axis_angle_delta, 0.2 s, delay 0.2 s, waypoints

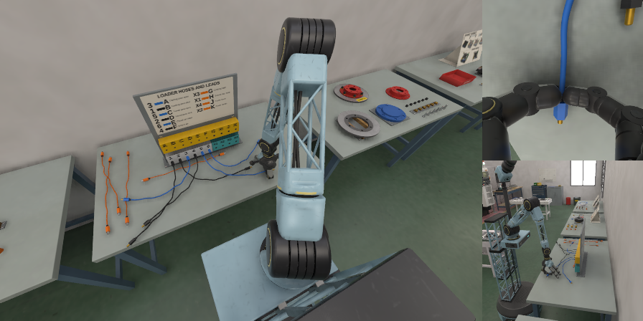R 527 -226 11, 5 -8 -100, 98 -17 6, 0, tips 0 -14 157, 30 115 165, 0 10 159, -30 115 164. Base. Camera 10 172 915, 57 -25 -78, -41 -91 0

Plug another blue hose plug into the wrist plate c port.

position: 1.8 4.3 7.3; rotation: -0.29 -0.08 0.95 12.3; gripper: 0.0; thumb: 0.0 1.9 -1.1; index: 0.0 -1.3 0.8; middle: 0.0 -2.9 -2.0; ring: 0.0 -1.2 0.8
base: 0.0 0.0 0.0
